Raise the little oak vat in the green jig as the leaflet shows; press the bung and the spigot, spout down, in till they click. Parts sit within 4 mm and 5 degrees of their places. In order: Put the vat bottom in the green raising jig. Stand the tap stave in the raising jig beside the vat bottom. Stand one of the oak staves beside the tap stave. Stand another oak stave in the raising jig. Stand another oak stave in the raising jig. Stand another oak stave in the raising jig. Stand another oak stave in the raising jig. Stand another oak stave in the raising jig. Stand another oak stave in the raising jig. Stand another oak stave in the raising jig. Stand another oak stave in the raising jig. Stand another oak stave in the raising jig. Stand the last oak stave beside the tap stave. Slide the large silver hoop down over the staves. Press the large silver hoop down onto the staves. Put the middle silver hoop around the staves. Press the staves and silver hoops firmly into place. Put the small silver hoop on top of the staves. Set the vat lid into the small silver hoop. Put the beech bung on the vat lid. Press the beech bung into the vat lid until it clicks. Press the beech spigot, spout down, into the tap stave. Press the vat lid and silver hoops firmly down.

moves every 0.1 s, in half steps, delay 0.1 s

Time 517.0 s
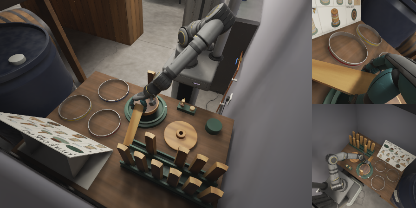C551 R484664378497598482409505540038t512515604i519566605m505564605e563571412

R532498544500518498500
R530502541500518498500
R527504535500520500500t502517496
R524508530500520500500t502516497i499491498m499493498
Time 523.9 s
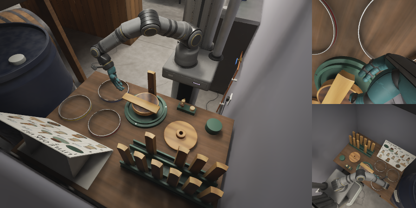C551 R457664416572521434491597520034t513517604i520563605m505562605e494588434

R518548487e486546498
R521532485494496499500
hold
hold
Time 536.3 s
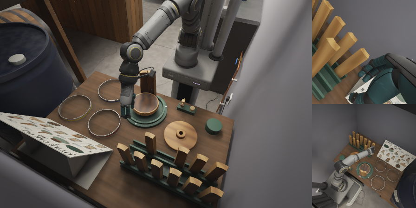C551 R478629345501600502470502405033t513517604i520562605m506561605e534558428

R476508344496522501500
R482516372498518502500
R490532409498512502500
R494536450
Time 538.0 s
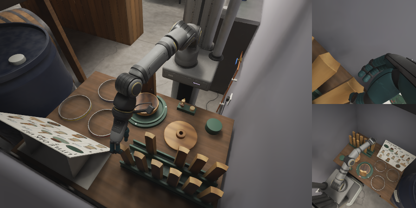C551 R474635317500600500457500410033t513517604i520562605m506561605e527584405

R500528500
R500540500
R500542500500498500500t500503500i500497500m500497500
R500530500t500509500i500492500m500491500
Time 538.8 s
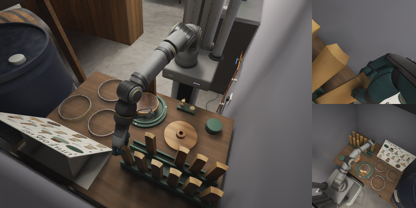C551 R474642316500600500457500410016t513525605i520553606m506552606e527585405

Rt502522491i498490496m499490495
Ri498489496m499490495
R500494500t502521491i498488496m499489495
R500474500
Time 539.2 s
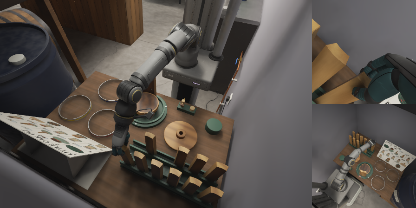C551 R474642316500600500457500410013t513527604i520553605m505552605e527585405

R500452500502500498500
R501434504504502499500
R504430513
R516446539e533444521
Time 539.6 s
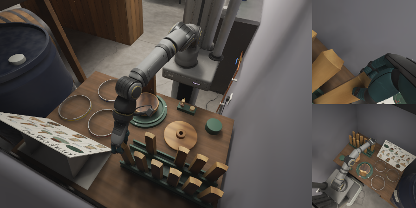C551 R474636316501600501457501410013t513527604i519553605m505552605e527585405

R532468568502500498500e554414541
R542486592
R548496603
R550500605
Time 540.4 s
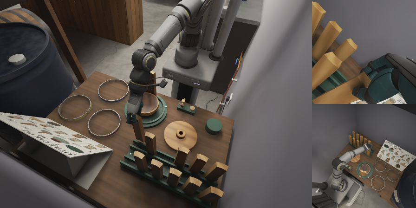C551 R486630345501600502457502410013t513527604i519553605m505552605e541557428

R421500603502486498500
R395500603500482498500
R390498606500478500500
R401498616500468500500
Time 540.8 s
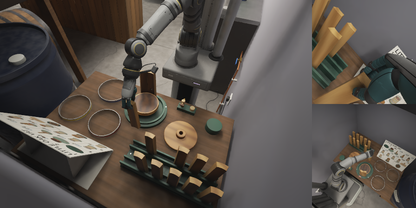C551 R476630360501600503463503407013t513527604i519553605m505552605e536555434

R413498624500458500500e451508516
R432498635500450500500
R451498642500444500500
R481500647500434500500
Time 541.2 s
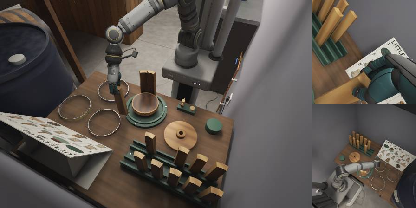C551 R461630380501600503484503401013t512527604i519553605m505552605e528556437

R511500646500424500500
R539502636502418500500
R560504619502420500500
R572508584502436498500
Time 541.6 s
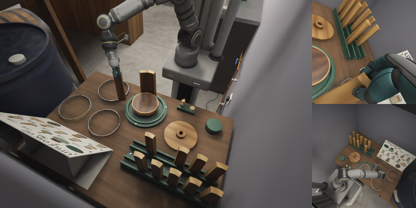C551 R460630404499600502524502403013t512527604i519553605m505552605e523555443

R579512551502454498500
R576516518502470498500
R569516501502480498500
R548512493
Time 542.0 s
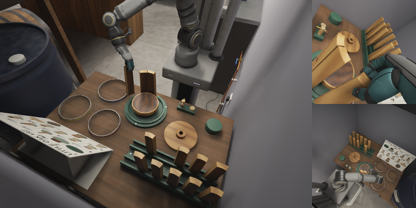C551 R473632415498600502552503415013t512527604i519553605m505552605e527553448

hold
R509502497
hold
hold
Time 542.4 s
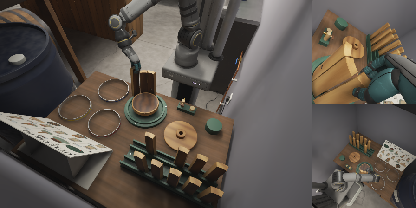C551 R479633415498600502556503417013t512527604i519553605m505552605e530552449

hold
hold
hold
R500500498
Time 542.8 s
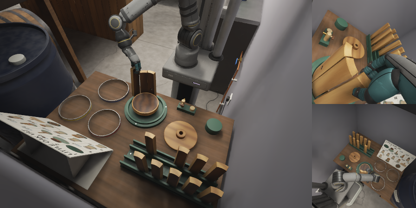C551 R479634415498600503556503417013t512527604i519553605m505552605e530552449

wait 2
R501500492500498500500
R504502488
R506502485500496498500
R506504485500496498500
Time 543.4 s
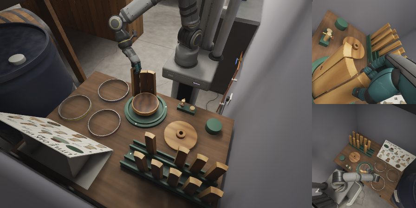C551 R479634414498600503557503418013t512527604i519553605m505552605e530552449

R506512489
R503520494
R500524498
R500522500
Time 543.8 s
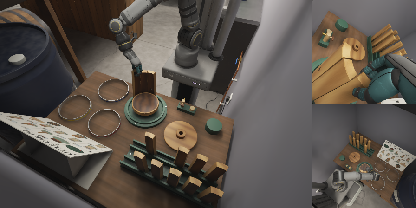C551 R480636412499600503558503419013t512527604i519553605m505552605e529552447

R500518498
R500514498t501522491m500490496
R498510498
hold
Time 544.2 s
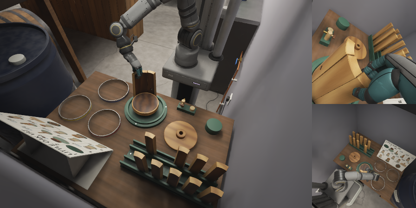C551 R480639412499600503558503419013t512527604i519553605m505552605e528553447

hold
R500500500
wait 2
Rt501511496i499494498m500494498
Rt501500500i500499500m500499500
Rt500499500i500501500m500501500
Rt500499500i500502500m500502500
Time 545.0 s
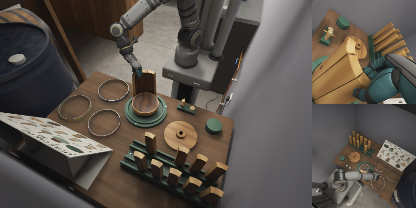C551 R480640412499600503558503419017t512524604i519553605m505553605e528553446

Rt500499500i500503500m500503500
Rt500498500i500503500m500503500
Rt500492500i500507500m500507500
Rt501493500
hold
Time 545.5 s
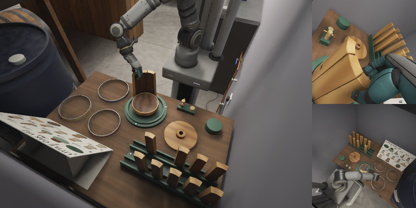C551 R480640412499600503558503419029t512519604i519560605m505560605e528553446

hold
R498488500
R498464500i501500500
R501442494500502500500
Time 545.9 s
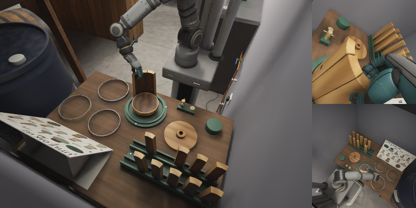C551 R480639412499600503558503419032t512517604i519561605m505561605e528553447

R505428483500506500500
R515440454500518500500
R528462411500536500500
R538486374500552500500
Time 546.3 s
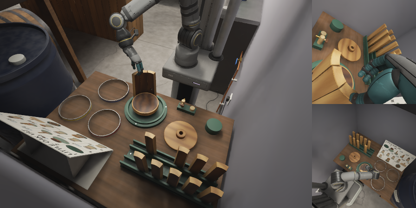C551 R481629407499600503553503415032t512517604i520561605m505561605e532551450

R544500353502562500500
R545506345502564500500
R544506341502564502500
R538506338500562502500
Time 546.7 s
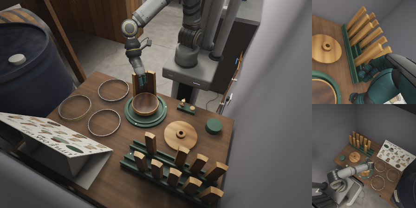C551 R488628384500600505522505403032t512517604i520561605m505561605e537550449

R534504335500558502500
R528504334500556502500
R527506332500554502500
R524506336498554502500e517546391
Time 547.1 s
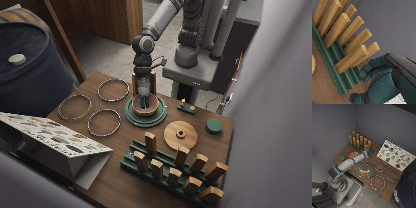C551 R494629357501600507488507401032t512517604i520561605m505561605e537552440

R521506341498552502500e527558383
R517514367500542502500
R513530407500530502500
R506534448
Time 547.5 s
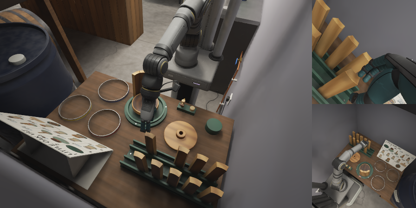C551 R497631332503600507462507408032t512517604i520561605m505561605e540561422

R501526478
hold
hold
hold
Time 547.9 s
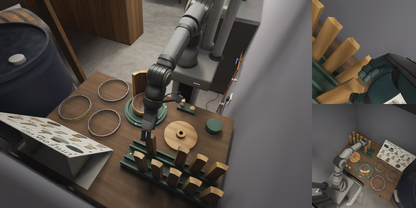C551 R498635328503600506457507410032t512517604i520561605m505561605e542565416

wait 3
R498498502
hold
hold
R498500502
hold
hold
R498514502
R498528502
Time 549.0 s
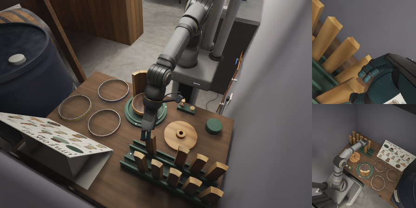C551 R498635328503600506457506410032t512517604i520561605m505561605e542565416

R498540502500502500500
R498540500t500502500i500498500m500497500
R498528500t500508500i500492500m500492500
R500516502t500511500i500489500m500488500
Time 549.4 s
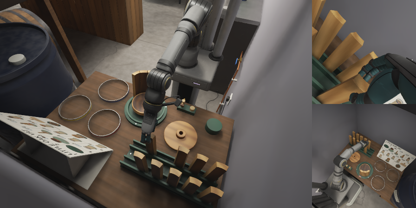C551 R498640328503600506457506410032t512517604i520561605m505561605e541566415

Rt500511500i500489500m500490500
Rt500504500i499495500
Rt501503499i499499500m500498499
R498500500t502513496i498495498m500494497
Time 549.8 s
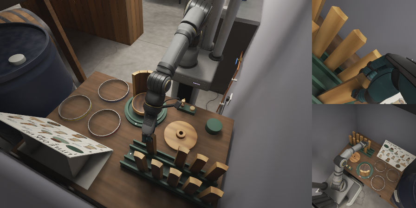C551 R498642328503600506457506410015t512524605i521552606m505551606e541567415

Rt503522491i498491496m499491494
R498496500t502523491i498490496m499489495
R498476500t502523491i499488496m499488495
R500450502
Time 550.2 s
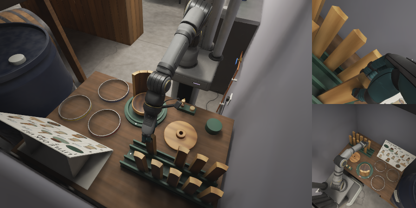C551 R498642328503600506457507410013t513526604i519552605m505551605e541567415

R503432507m500487494
R507430519
R519448546
R527472575500498500500
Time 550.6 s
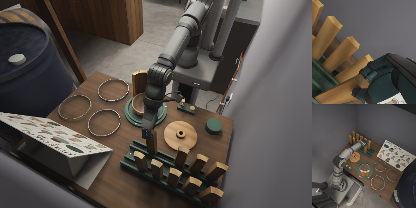C551 R498633329503600506457506410013t513526604i521551605m506551605e542564418

R503490596500490500500
R467498604500480500500
R419500601502470500500
R390500594502462500500
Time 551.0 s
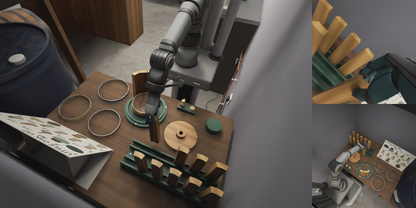C551 R499630343502600505461506408013t512526604i521551605m507551605e543556429

R374500591500458500500
R374500593500454498500
R387498597500444500500
R407498603500432500500
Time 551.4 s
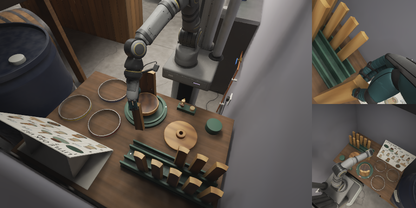C551 R478630361501600506486506401013t512526604i521551605m507551605e530556435

R428498608500420500500
R444498613500412500500e439526504
R455498616500406500500
R461500617500404500500t504523491
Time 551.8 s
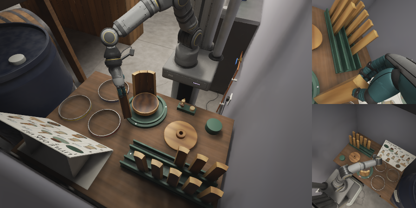C551 R467630376498600506525506403013t512526604i521551605m507551605e522558437

R474502613500404500500
R488506603500408498500
R512510587502424498500
R533514572502440498500
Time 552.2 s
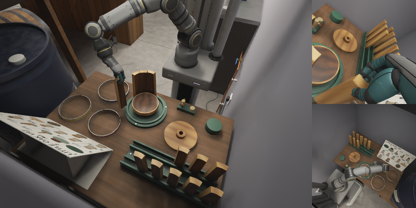C551 R462630397495600503575505434013t513526604i521551605m507551605e512563439

R552516553502458500500
R559516536502470500500
R546510519502482500500
hold
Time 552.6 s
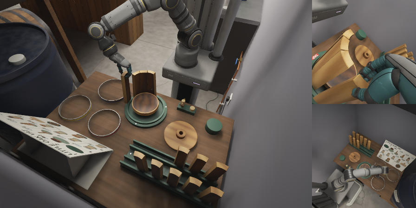C551 R468633405495600502588506453013t513526604i521551605m507551605e515560441

hold
hold
hold
hold
R500500498
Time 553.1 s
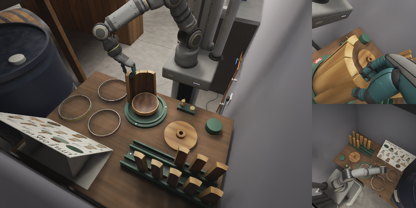C551 R471634406495600502590506457013t513526604i521551605m507551605e517559441

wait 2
R505496495
R509494491
R512492490500502500500
R512494490
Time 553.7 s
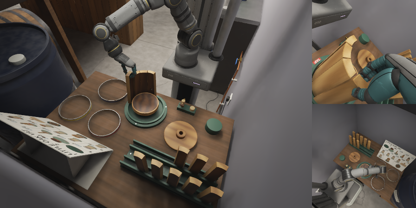C551 R472633405495600502590506457013t513526604i521551605m507551605e518559441

R509506493
R507516495
R502522498
R500522498
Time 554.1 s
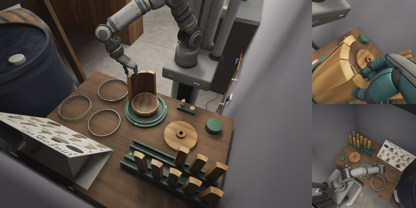C551 R474634404495600503590506456013t513526604i521551605m507551605e518558441

R500518500
R500516500
R500510500
hold
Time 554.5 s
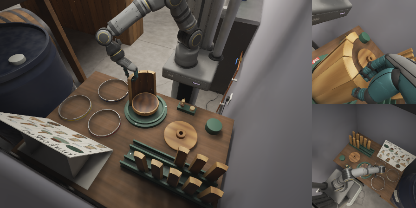C551 R474638404495600503590506456013t513526604i521551605m507551605e518559441

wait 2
Rt502512496i499495498m499494497
Rt500499500i500499500m500499500
Ri500501500m500501500
Rt500499500i500502500m500502500
Rt500499500i500503500m500503500
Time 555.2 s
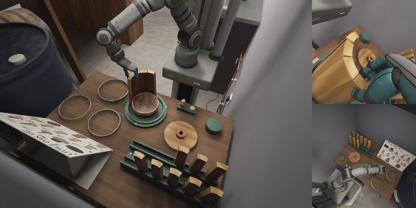C551 R474638404495600502590506456017t513523604i521552605m507552606e517559440

Rt500498500i500503500m500503500
Rt500492500i500508500m500509500
Rt500494500m499508500
Ri499506500
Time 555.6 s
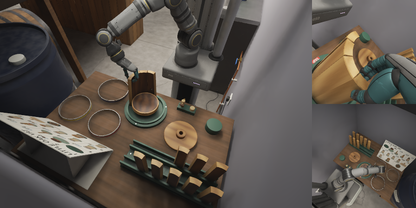C551 R474638404495600503590506456023t513521604i521556605m507556605e517559440

Rt500499500
hold
Rm499500500
R500486500
R500462500
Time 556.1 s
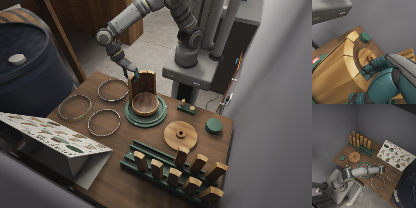C551 R474638404495600503590506456033t513517604i520562605m506562606e517559440

R508444489500506500500
R523440471502516500500
R546454442502534502500
R573474410502552502500
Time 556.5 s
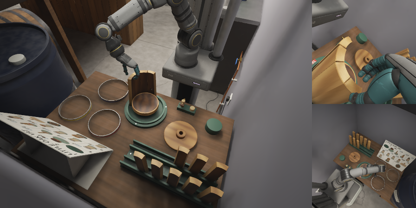C551 R476630402494600503587507451033t513517604i520562605m505562606e522556442

R593492387502568502500
R603500373502574500500
R606504367502578500500
R603504364502578500500
